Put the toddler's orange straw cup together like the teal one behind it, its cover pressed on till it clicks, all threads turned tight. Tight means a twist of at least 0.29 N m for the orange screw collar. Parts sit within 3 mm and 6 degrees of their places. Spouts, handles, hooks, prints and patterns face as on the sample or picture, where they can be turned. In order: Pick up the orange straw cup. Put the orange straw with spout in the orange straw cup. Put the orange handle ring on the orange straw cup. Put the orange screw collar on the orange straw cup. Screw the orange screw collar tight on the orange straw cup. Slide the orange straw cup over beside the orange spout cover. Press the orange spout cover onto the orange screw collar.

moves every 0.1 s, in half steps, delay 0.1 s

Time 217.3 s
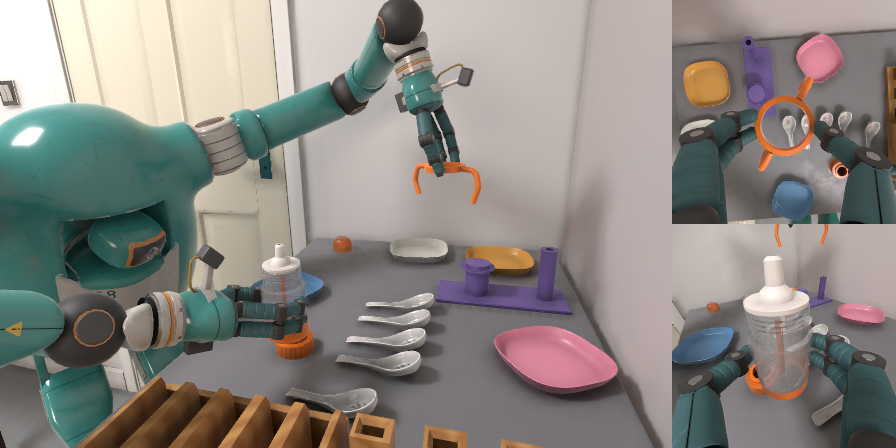C516 R480562375571525565568499426055t500461645i512533646m488533646e380520299 L541524416527595486453501412059t500540645i512464646m488464647e507493494

L438502462498538501500
L439500464500538500500e502492490
L441500463501538502500
L438500462501538502500
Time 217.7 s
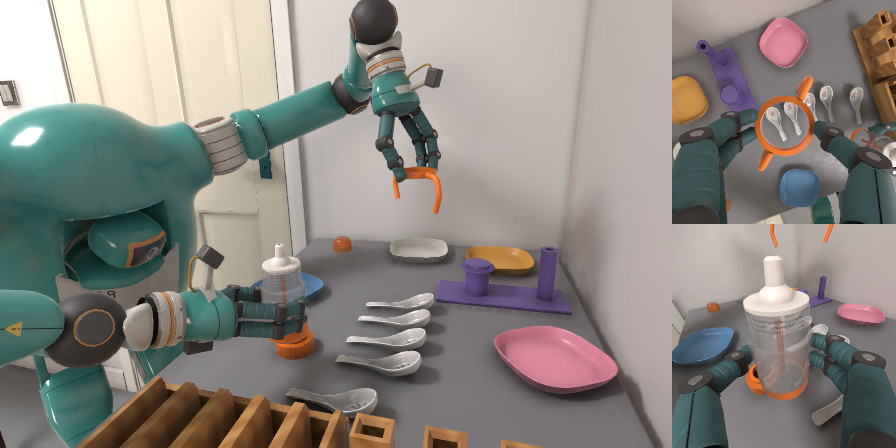C516 R480562375571525565568499426055t500461645i512533646m488533646e380520299 L528524408522595479430501429059t500540645i512464646m488464647e508492492

L440500461500538500500
L440500461498536501500
L438500462498536501500
L439500464500538500500
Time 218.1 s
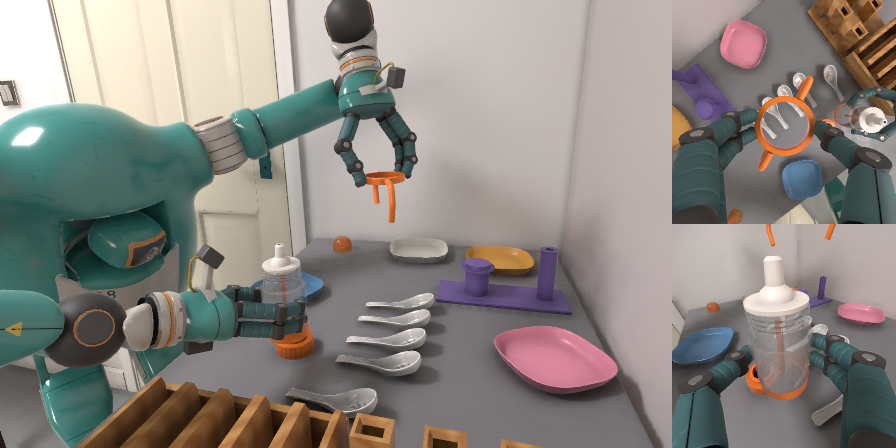C516 R480562375571525565568499426055t500461645i512533646m488533646e380520299 L514524399515595473412500452059t500540645i512464646m488464647e510491487

L441500463500538500500
L440500461500538500500e509494460
L440500461500538500500e508492458
L440498461501538502500
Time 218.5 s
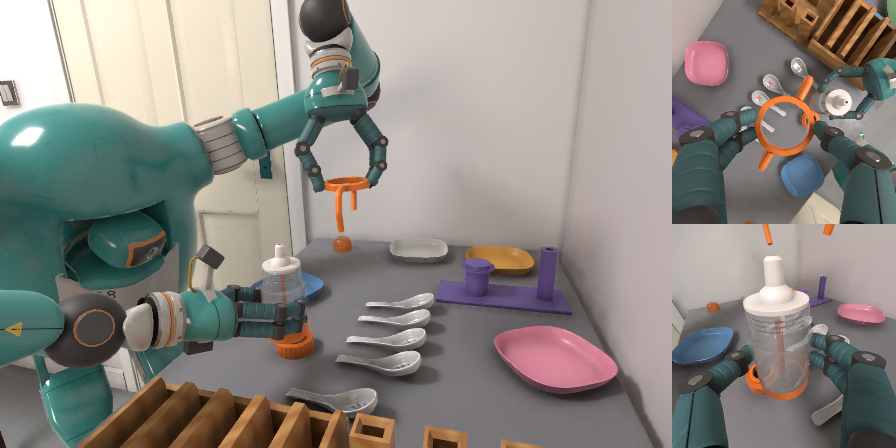C516 R480562375571525565568500426055t500461645i512533646m488533646e380520299 L499524390506595470402501482059t500540645i512464646m488464647e513490476

L440500461501536502500
L440500461500536500500
L441504463498536501500
L453524470498530501500
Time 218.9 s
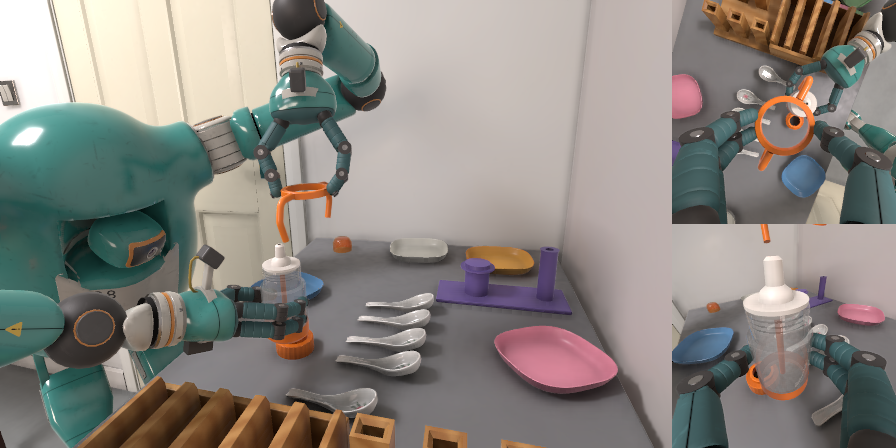C516 R480562375571525565568499426055t500461645i512533646m488533646e380520299 L485524382497595470401501510059t500540645i512464646m488464647e514491464

L467548479500522500500
L484564490
L495572498
L500566500e505520511
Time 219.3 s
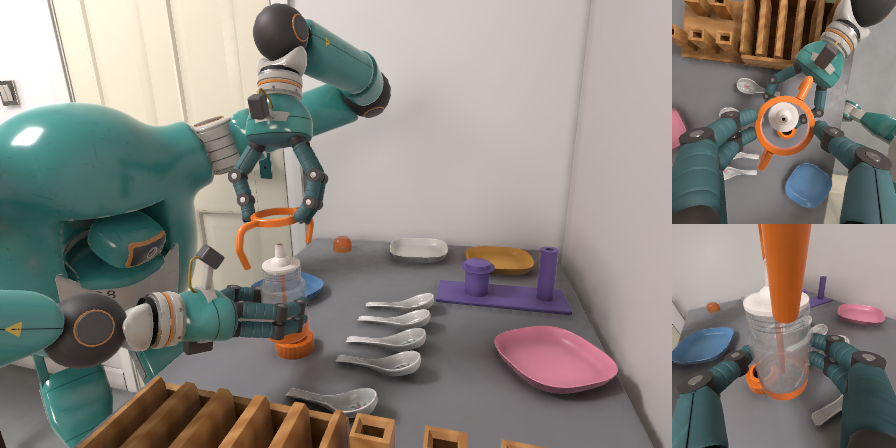C516 R480562375571525565568500426055t500461645i512533646m488533646e380520299 L479533378493595471403500524059t500540645i512464646m488464647e516494461

L501554502
L501530502
L500510500
L500500500500502500500
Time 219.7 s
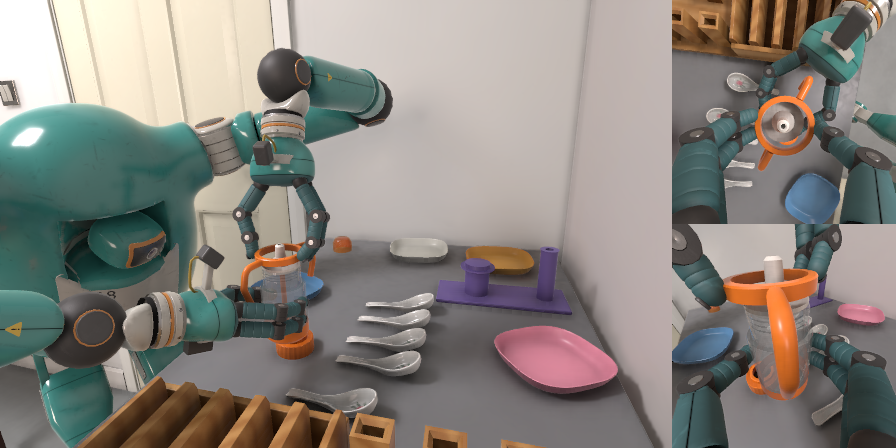C516 R480562375571525565568499426055t500461645i512533646m488533646e379520299 L479545378493595470403500523059t500540645i512464646m488464647e516498462

hold
hold
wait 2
L503506496
L504512495501500502500
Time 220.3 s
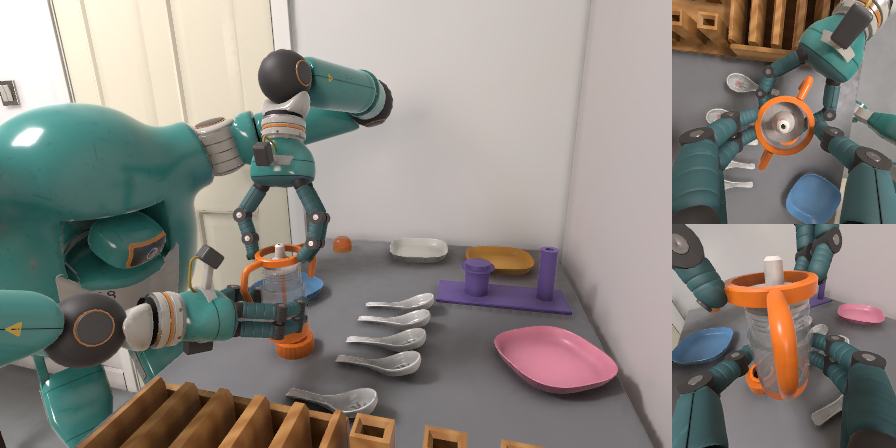C516 R480562375571525565568499426055t500461645i512533646m488533646e379520299 L479545378493595470403500524059t500540645i512464646m488464647e516498462

L503516496
L502514499
L500514500
L500514500
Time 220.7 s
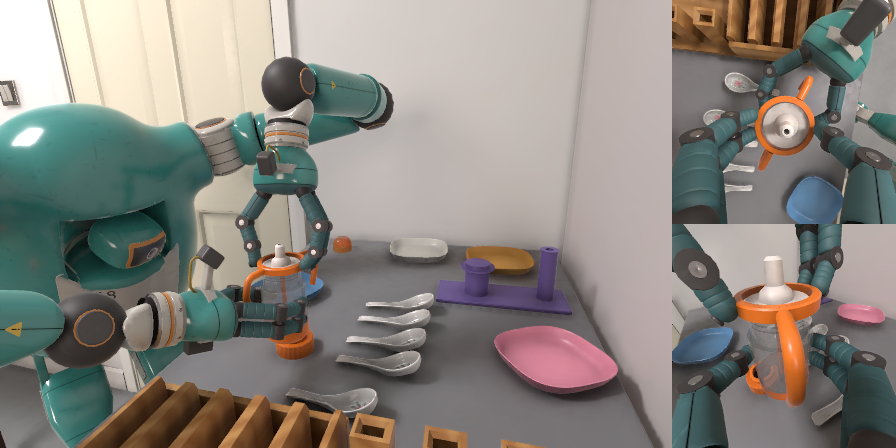C516 R480562375571525565568499426055t500461645i512533646m488533646e380520299 L479548377492595471403499524059t500540645i512464646m488464647e517500462

L500516500
L500516500
L500514500
L500512500t500489499i500509499m500508499
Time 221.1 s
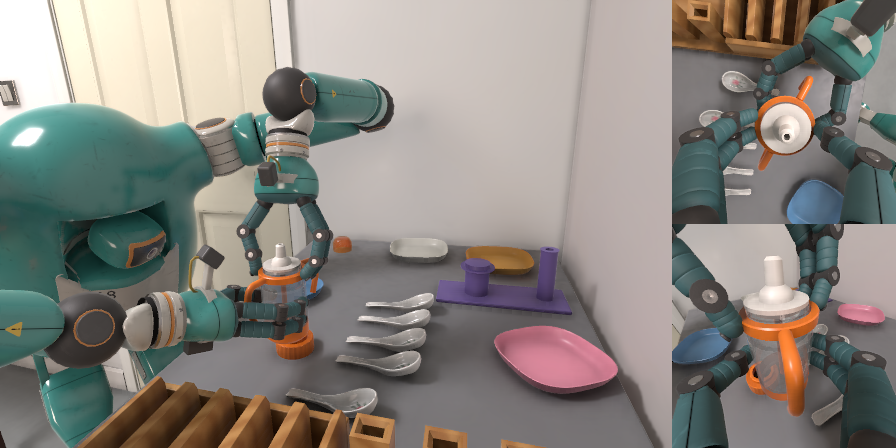C516 R480562375571525565568500426055t500461645i512533646m488533646e380520299 L479551377492595471403499524059t500540645i512464646m488464647e517501462

L500508500t500496500i500503500m500503500
Lt500501500i500499500m500499500
R500500500 Lt500502500i500498500m500498500
Lt500503500i500497500m500497500
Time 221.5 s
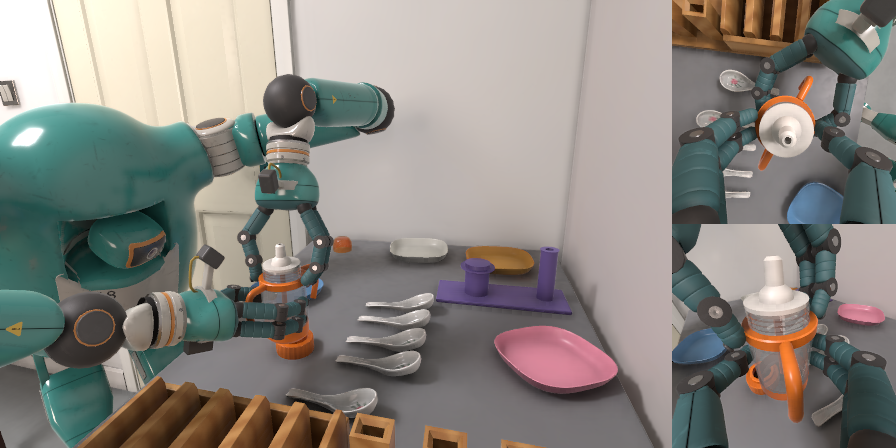C516 R480562375571525565568499426055t500461645i512533646m488533646e380520299 L479553377492595471403499524062t500542646i512463647m488463647e517502462

Lt500504500i500496500m500496500
Lt500508500i500490500m500490500
Lt500505500
Li500493500
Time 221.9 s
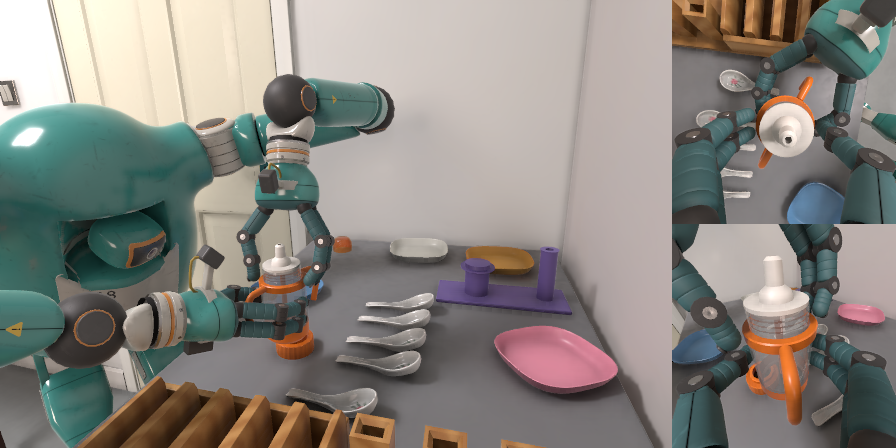C516 R480562375571525565568499426055t500461645i512533646m488533646e380520299 L479553377492595471403499524075t500548646i512456647m488456647e517502462

hold
hold
Lm500499500
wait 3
L500470500
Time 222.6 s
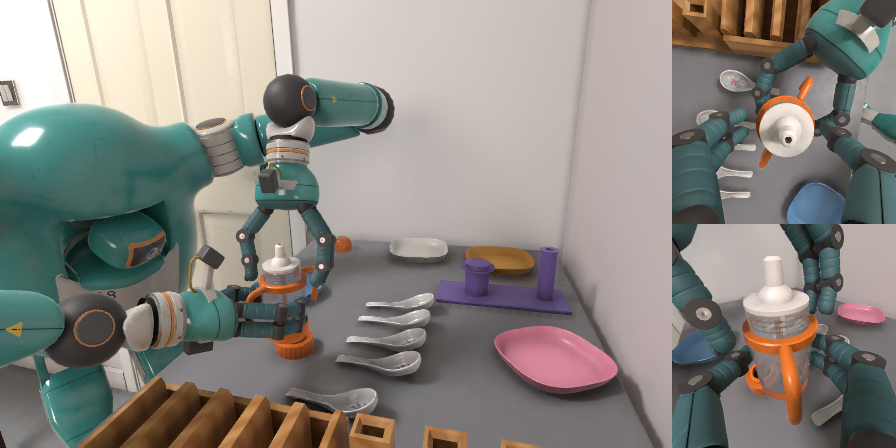C516 R480562375571525565568499426055t500461645i512533646m488533646e380520299 L479553377492595471403499524080t500549646i512452647m488452647e517502462

L500438500
L498414501
L498406501
L500420500e490462494
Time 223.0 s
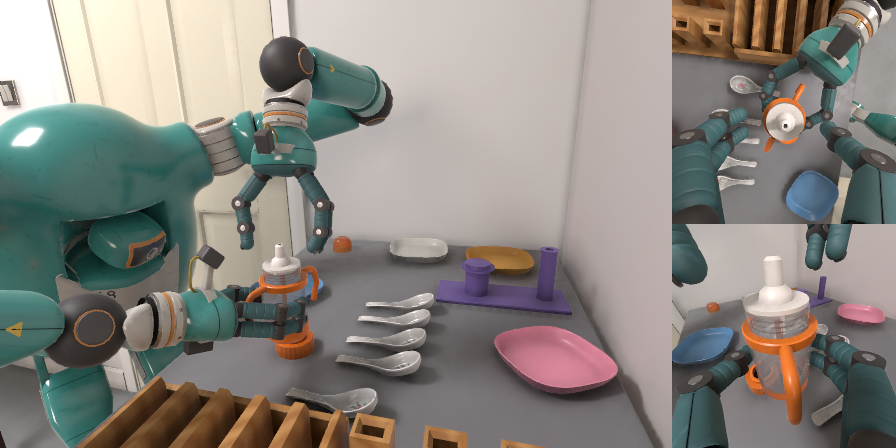C516 R480562375571525565568499426055t500461645i512533646m488533646e380520299 L479538377492595471403499524080t500549646i512452647m488452647e516498461

L500442500
L500470500
hold
L500500500
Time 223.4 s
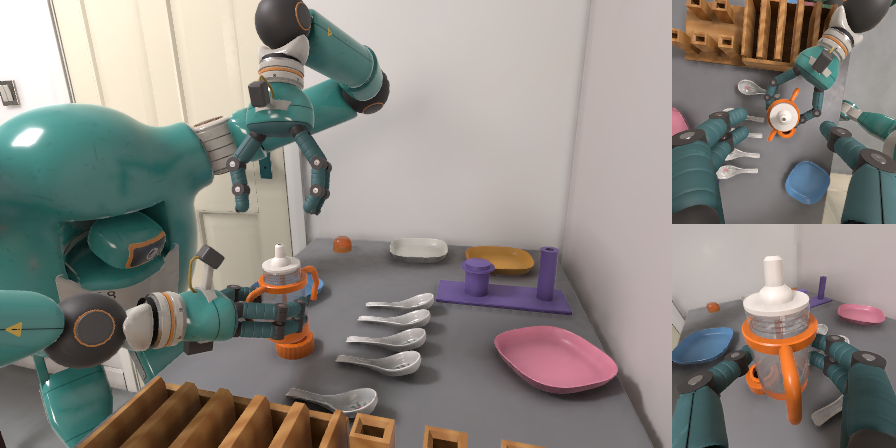C516 R480562375571525565568499426055t500461645i512533646m488533646e380520299 L479528377492595471403499524080t500549646i512452647m488452647e515492460

hold
R504500498 L498502501
R520498487500506500500 L500510504504510498500t500496500i500503500m500503500
R542498476500510500500 L501520511507520496500t500498500i500502500m500502500
R557498466500514500500 L498526514508528494500t500495500i500504500m500503500
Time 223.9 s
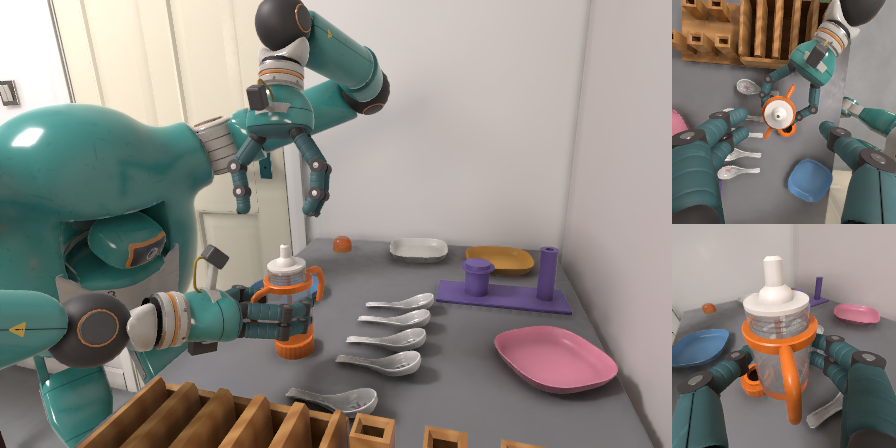C516 R483562374573525563566500425055t500461645i512533646m488533646e380520299 L479529378492596473404500529077t500547646i512453647m488453647e515492460

R565496460499516498500 L497530517509532491500t500501500i500501500m500500499
R566498457499518498500 L498532519509534491500t500496500i500504500m500504500
R567496459499518498500 L498534519512536492500t500502500i500499500m500499500
R565496460498518501500 L498532519512536492500m500499500
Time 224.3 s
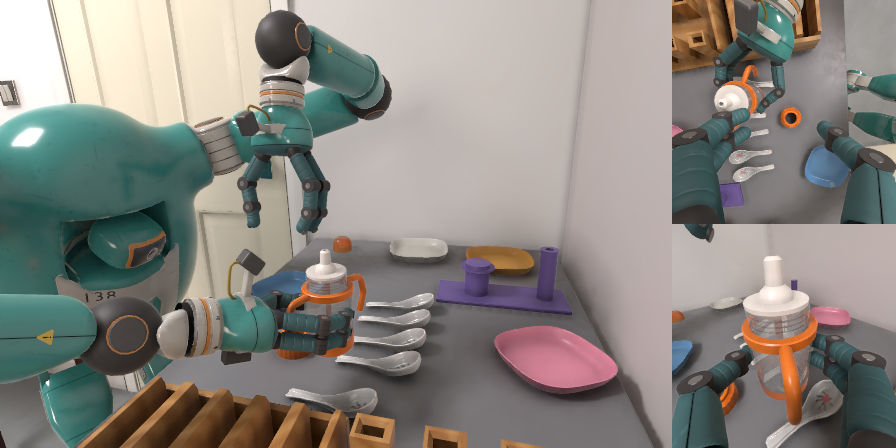C516 R497561365580525554556499417055t500461645i512533646m488533646e385523301 L479536382492598482414503552072t500545646i512456647m488455646e516495459

R563496461498518501500 L498532519512536492500t500502500
R555496467499514498500 L498534519510536493500
R541498475499510498500 L497536517509534491500
R524496485 L496544518511534490500
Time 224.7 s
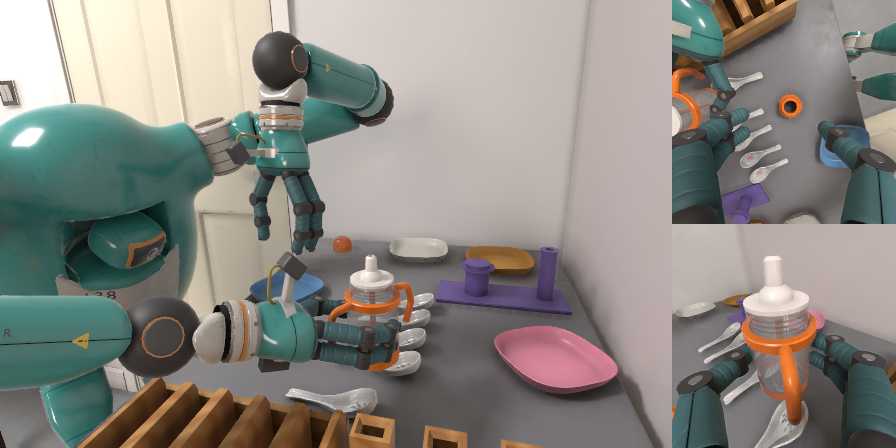C516 R510561357586525545547498412055t500461645i512533646m488533646e391526304 L479543386494599491432502573076t500547646i512454647m488454646e516498457

L496556518512534492500
R499500498500502500500 L499578516508528494500e504526495
L499592512506522495500
L499580507
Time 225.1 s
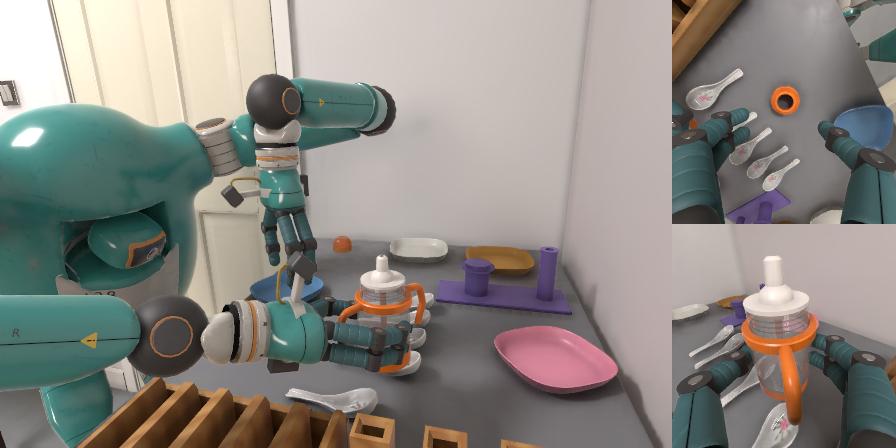C516 R511560356587525543545498411055t500461645i512533646m488533646e393528305 L478561390500600500452500588076t500547646i512454647m488454646e517505455

L499560503
L498532501500500500500
L500510500
R500500500
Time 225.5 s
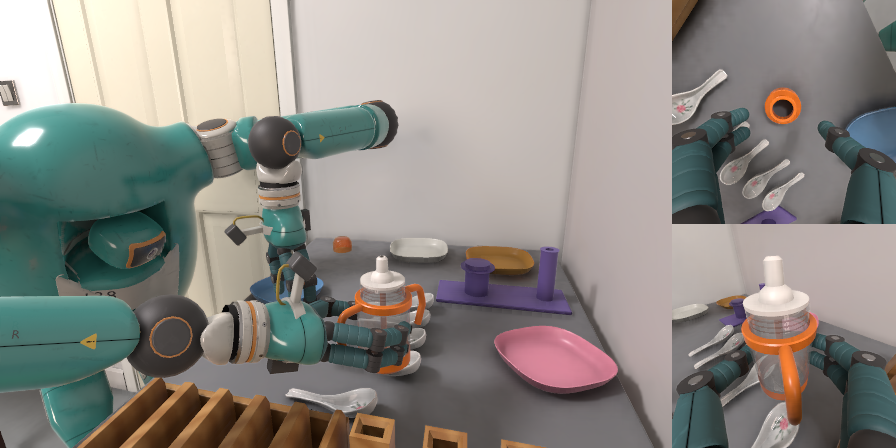C516 R512560356587525543545498411055t500461645i512533646m488533646e392528305 L478569391500600500454500589076t500547646i512454647m488454646e518509454

hold
hold
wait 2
L502528499
L504556498
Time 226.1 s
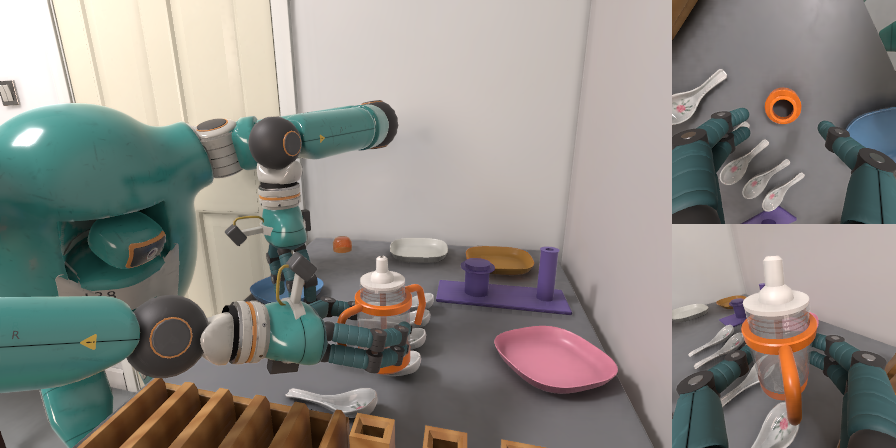C516 R512560356587525543545498411055t500461645i512533646m488533646e393528305 L478569391500600500453500588076t500547646i512454647m488454646e518509455

L504560500
L503550501
L500546500
L500540500
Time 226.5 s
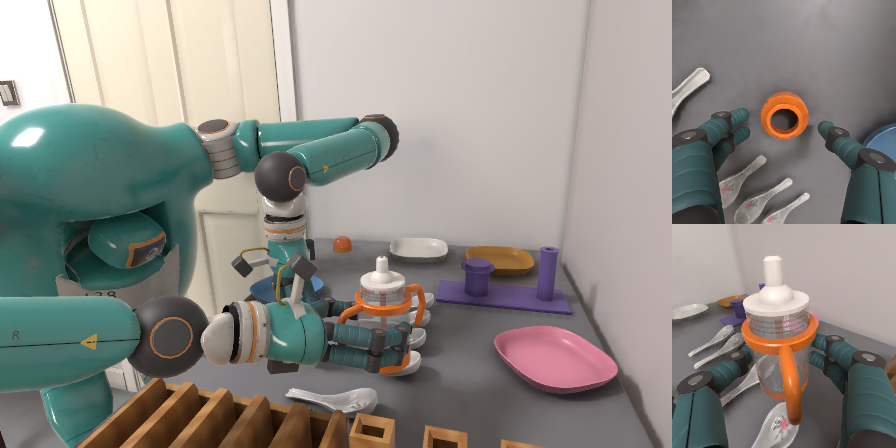C516 R512560356587525543545498411055t500461645i512533646m488533646e393528305 L479582391500600500453499588076t500547646i512454647m488454646e518515454

L500524500
hold
hold
Lt500496500i500504500m500504500
Lt500495500i500505500m500505500
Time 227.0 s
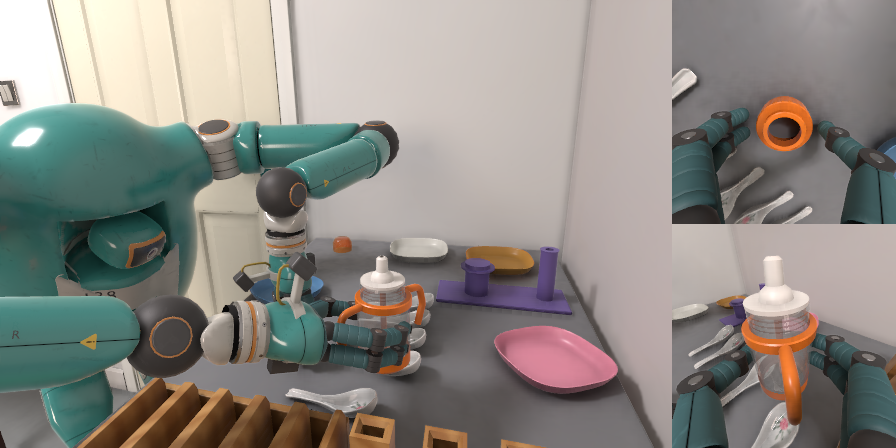C516 R512560356587525543545498411055t500461645i512533646m488533646e393528305 L479586391500600500453500588075t500546646i512455647m488455646e518519454

Li500505500m500505500
Lt500496500i500505500m500505500
Lt500496500i500505500m500505500
Lt500495500i500505500m500505500
Lt500495500i500505500m500505500
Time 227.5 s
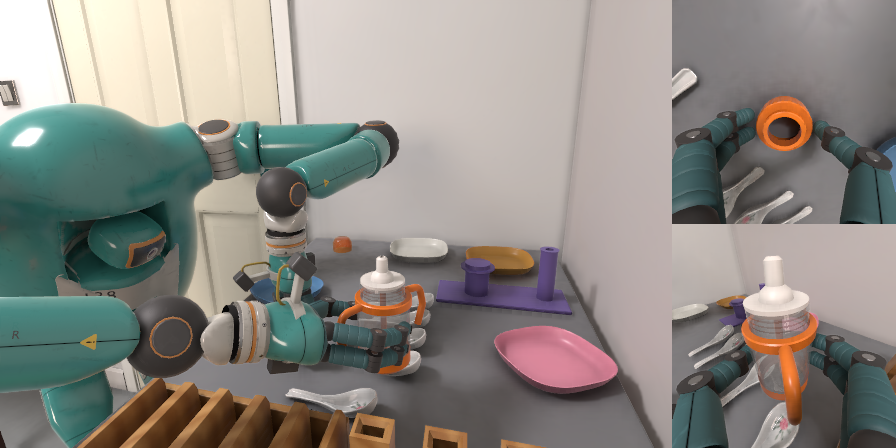C516 R512560356587525543545498411055t500461645i512533646m488533646e393528305 L479586391500600500453500588063t500541646i512461647m488461646e518519454

Lt500495500i500505500m500505500
Lt500499500i500501500m500505500
Lt500499500m500501500
Lt500486497i500510498m500509498
Lt500473492i500520496m500518496
Lt500465487i500527493m500526493
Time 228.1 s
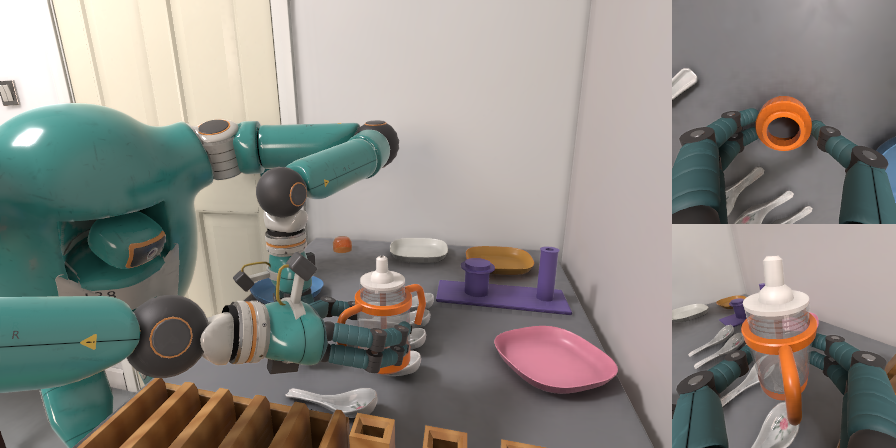C516 R512560356587525543545498411055t500461645i512533646m488533646e393528305 L479586391500600500453500588053t500536645i512465646m488466646e518519454

Lt500467488
Lt500467488i500528492m500527492
hold
L500502500
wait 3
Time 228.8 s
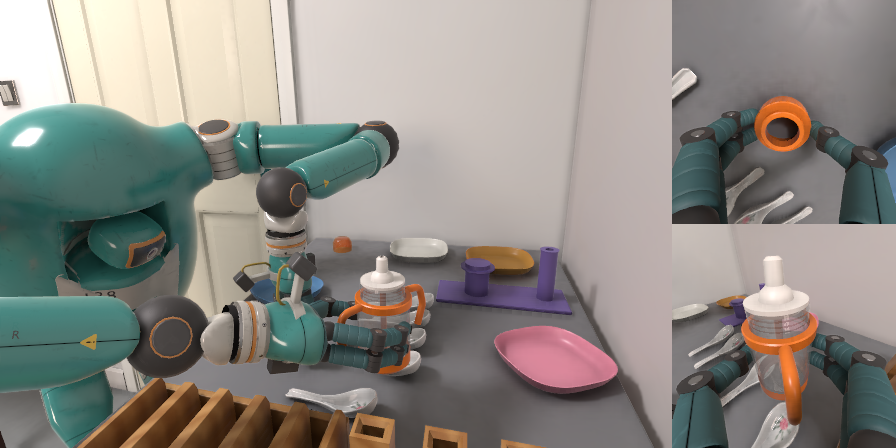C516 R512560356587525543545498411055t500461645i512533646m488533646e393528305 L479586391500600500453500588051t500534645i512465646m488466646e518519454

L500468500
L500434500e500458504
L501410497
L501398497
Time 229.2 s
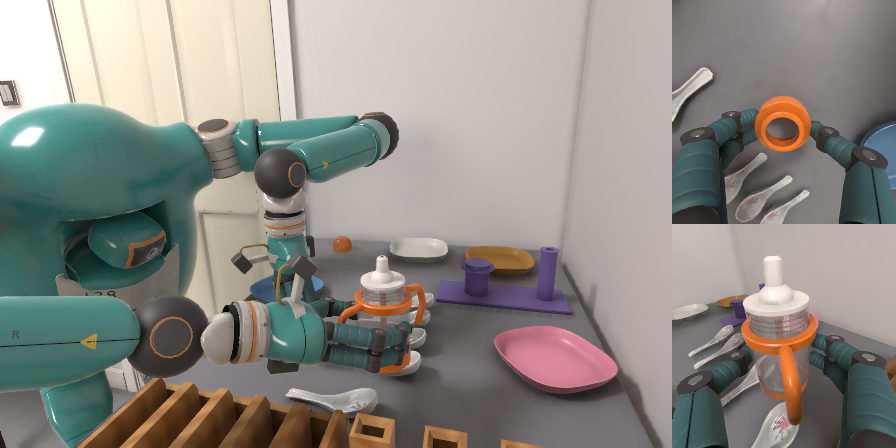C516 R512560356587525543545498411055t500461645i512533646m488533646e393528305 L479577391500600500453500588051t500534645i512465646m488466646e518514454

L504392495
L509390491
L516394483
L523398475500498500500e490454485
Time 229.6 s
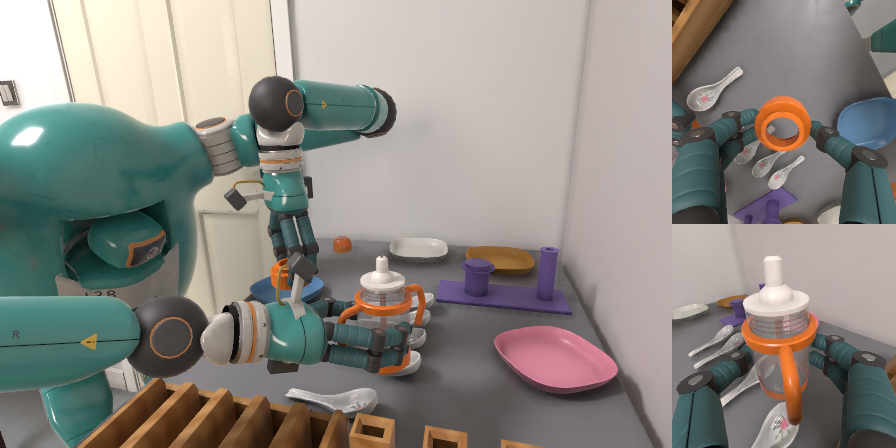C516 R512560356587525543545498411055t500461645i512533646m488533646e393528305 L480553389500600500453500588051t500534645i512465646m488466646e517503455

L535408464499496498500e489458479
L547420451
L561444439499496498500
L571468428
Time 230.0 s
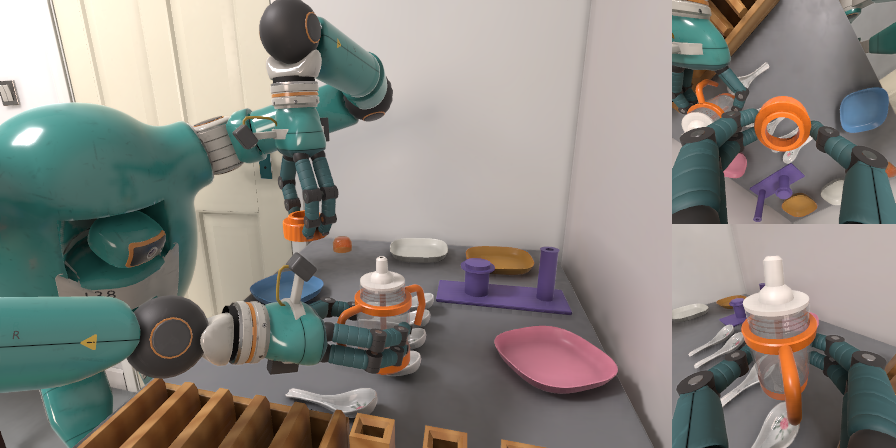C516 R512560356587525543545498411055t500461645i512533646m488533646e393528305 L489534380500600500452500588051t500534645i512465646m488466646e515495450

L576488425499496498500
L578500424498494496500
L570514430498494496500e485504449
L557528444498496496500
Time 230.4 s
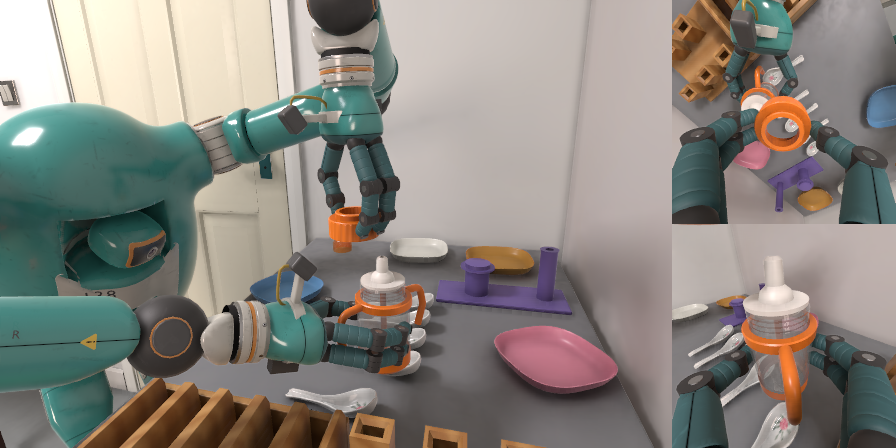C516 R512560356587525543545498411055t500461645i512533646m488533646e393528305 L505532364500600499448501586051t500534645i512465646m488466646e512495437

L533542467
L512548489497494499500
L502532499497472499500
L500512500497442499500
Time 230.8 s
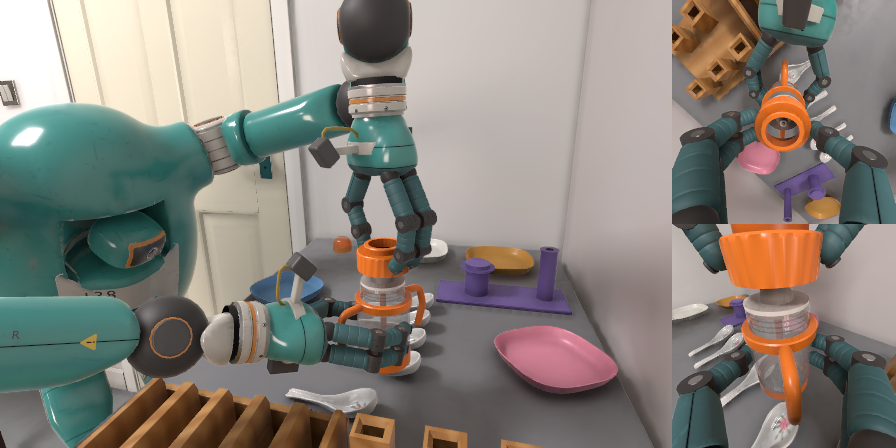C516 R512560356587525543545498411055t500461645i512533646m488533646e393528305 L511540358501600498443502582051t500534645i512465646m488466646e511498432

L500502500498416501500e499494503
L500500500499400503500
L500500500497392504500
L500500500496390502500e499492503
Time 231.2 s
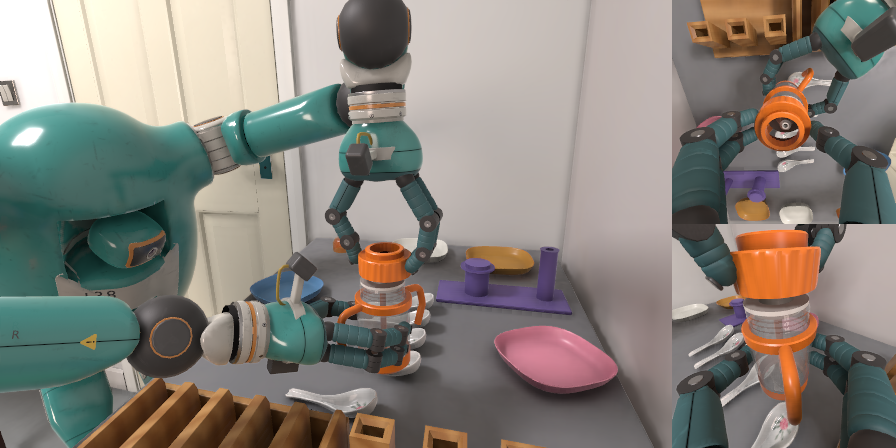C516 R512560356587525543545498411055t500461645i512533646m488533646e393528305 L511541358501600499405502531051t500534645i512465646m488466646e511498432

L500500500496388502500
L498498501497390504500
L500500500497390504500
L500500500499392503500e497490499
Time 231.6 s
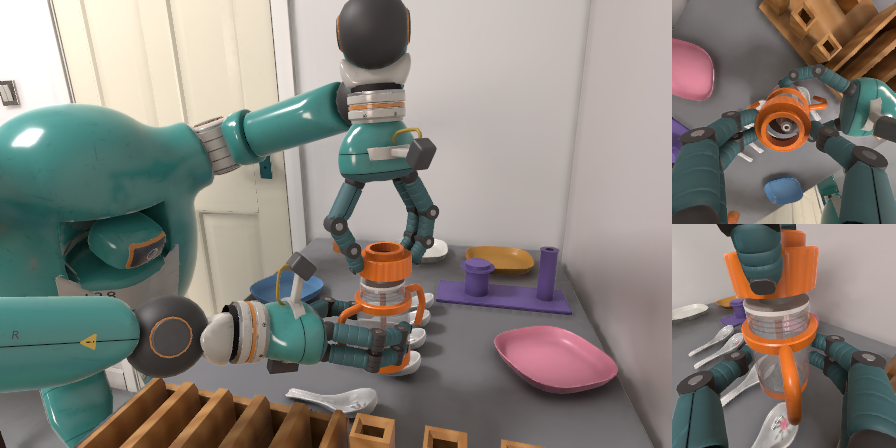C516 R512560356587525543545498411055t500461645i512533646m488533646e393528305 L511541358501600498413500450051t500534645i512465646m488466646e511497433

L500500500499408503500
L500498500498428501500
L500502500500458500500
hold
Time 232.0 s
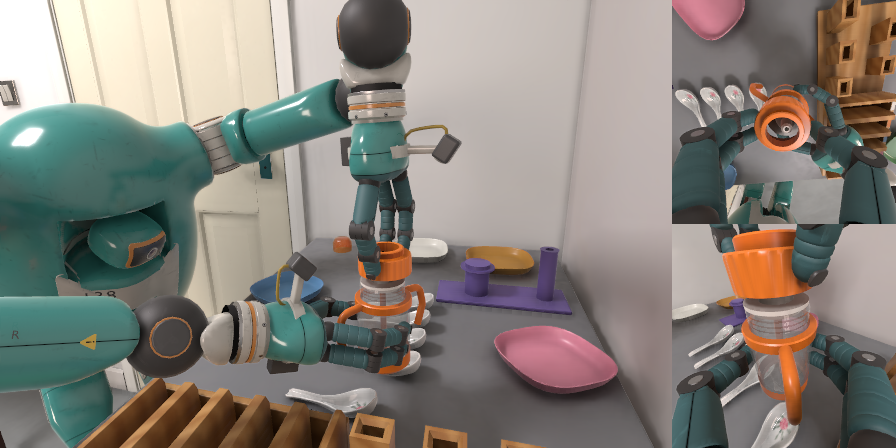C516 R512560356587525543545498411055t500461645i512533646m488533646e393528305 L511541358502600498461499408051t500534645i512465646m488466646e511496433

L500500500
hold
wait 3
L496508497499500503500
L495514496
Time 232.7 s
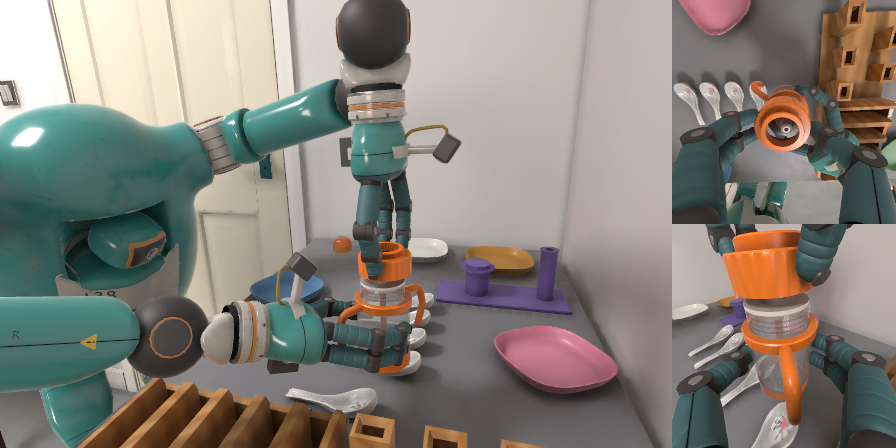C516 R512560356587525543545498411055t500461645i512533646m488533646e393528305 L511541358502600498461499408051t500534645i512465646m488466646e511496433

L495516496
L498514496
L500514500
L500514500500504500500
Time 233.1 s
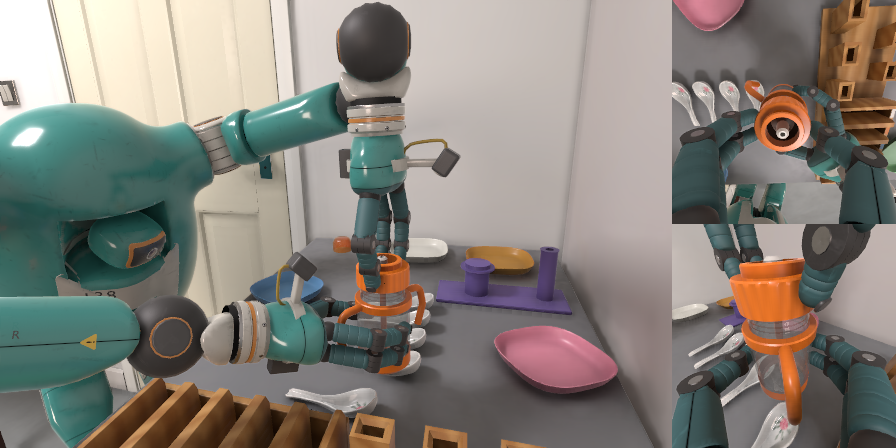C516 R512560356587525543545498411055t500461645i512533646m488533646e393528305 L510544357500600498461499408051t500534645i512465646m488466646e511498432

L500510500500520500500
L500504500500542500500
L500502500501572497500e499498498
L500502500501598497500
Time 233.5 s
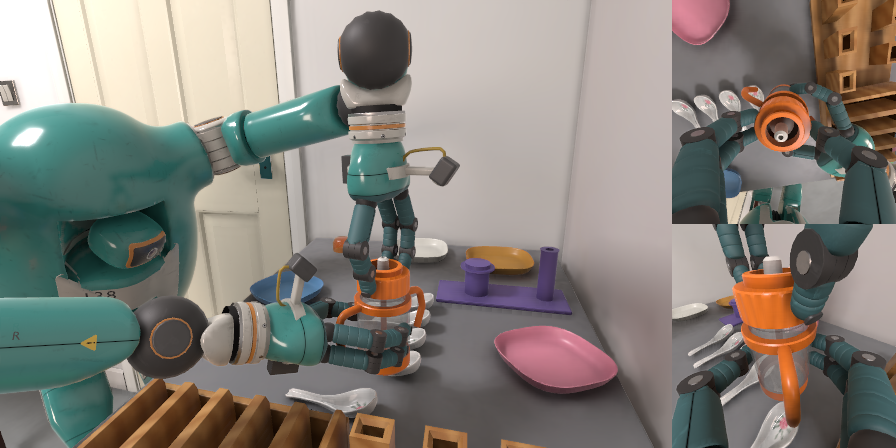C516 R512561356587525543545498411055t500461645i512533646m488533646e393528305 L510546357500600498441499419051t500534645i512465646m488466646e512499432

L500502500501608497500
L500502500501608497500
L500502500501610497500e501504502
L500504500501610497500
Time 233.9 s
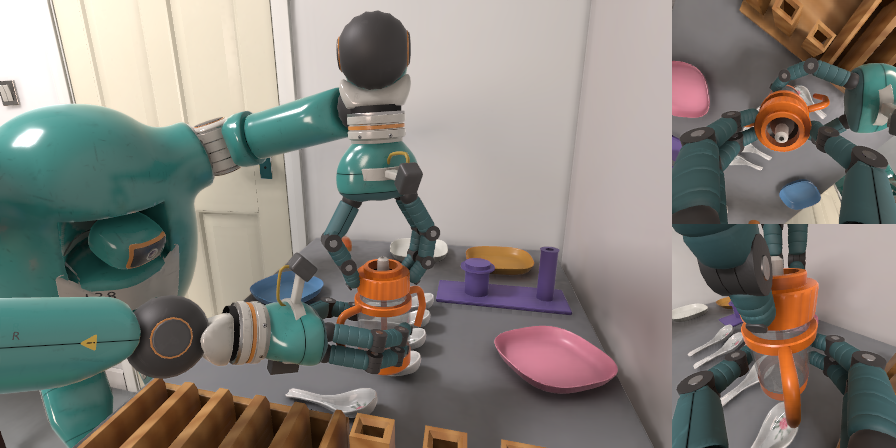C516 R512560356587525543545498411055t500461645i512533646m488533646e393528305 L510546357501600498400500496051t500534645i512465646m488466646e512500432

L500504500501610497500
L500504500501608497500
L500502500501608497500e501500502
L500502500501610497500
